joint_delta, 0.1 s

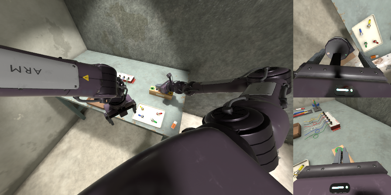R joints 44 86 -86 99 10 -3 81, 550 -422 905, 84 18 -51, 21 -98 0, 4. L joints 141 -10 -128 109 -30 35 -150, 370 -67 1030, 0 0 -100, 0 -100 0, 110. Torso joints 770. Camera 118 -44 1474, 52 -33 -79, -53 -84 0

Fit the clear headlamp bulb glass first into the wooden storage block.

R496493498492506501498496
